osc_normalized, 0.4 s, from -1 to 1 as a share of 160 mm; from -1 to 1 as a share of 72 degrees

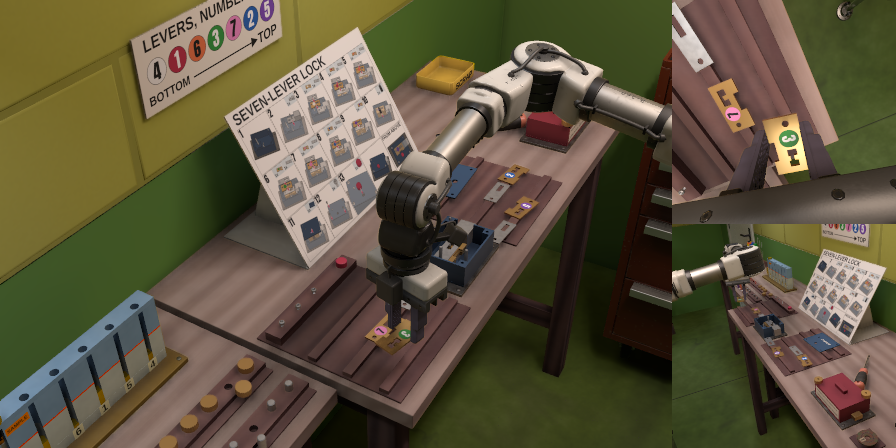R 591 356 67, -1 0 -100, -99 11 1, 33. Base. Camera 107 1068 882, 52 -61 -59, -78 -63 -4

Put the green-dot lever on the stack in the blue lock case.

[0.109, -0.325, 0.074, -0.003, -0.004, -0.573, 1.00, 0.000, 0.000, 0.000]
